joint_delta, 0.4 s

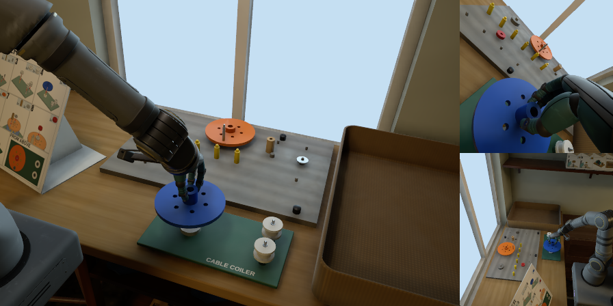R joints 41 7 -16 131 63 34 -106, 330 -243 114, 0 -1 -100, 100 -5 0, 22, tips 13 21 105, 20 55 105, 5 56 106. Torso joints 574. Base. Camera -211 -500 613, 78 26 -56, 34 -94 4

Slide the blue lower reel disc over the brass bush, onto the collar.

R513548512506586487406485t501516496i499493498m500491497
